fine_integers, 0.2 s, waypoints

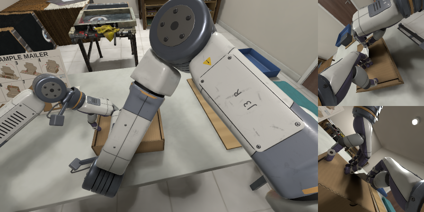R 475 6 134, 61 -40 -69, 74 -3 67, 0, tips 15 39 124, 21 49 125, 3 51 125, -12 47 121, -27 49 110. L 501 96 93, 1 0 -100, -9 100 0, 47, tips 15 -16 124, 21 -78 125, 4 -77 125, -12 -78 122, -28 -80 110. Base. Head -12 46. Camera 128 -17 552, 68 -14 -72, -21 -98 0
47545,620,13437,18101,14963,3009,0,1540,3925,12442,2143,4862,12506,348,5102,12508,-1206,4654,12119,-2737,4863,10956,50098,9563,9322,-1442,31325,-67,4670,1469,-1578,12406,2086,-7759,12529,391,-7738,12529,-1238,-7787,12170,-2757,-8020,10950,0,0,0,-2085,8031

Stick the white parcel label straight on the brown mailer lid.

47865,677,13990,17979,15121,3096,0,1859,5743,11740,2018,4021,12216,438,4526,12228,-1206,4648,12119,-2742,4857,10955,50073,9601,9147,-1441,31374,8,4679,1484,-1638,12406,2089,-7700,12530,417,-7713,12509,-1235,-7807,12172,-2747,-8006,10944,-1,1,-1,-2088,8031
